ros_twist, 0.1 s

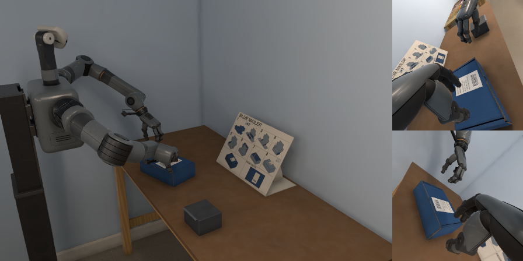R 487 -157 952, 28 29 -92, 42 82 39, 50, tips 17 14 123, 27 80 125, 6 80 124, -13 40 67. L 500 102 983, 6 3 -100, -52 86 -1, 50, tips 17 -13 124, 27 -80 125, 6 -80 125, -13 -40 67. Base. Camera -122 -1599 1759, 42 82 -38, 89 -46 -2

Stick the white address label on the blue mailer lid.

finished: true
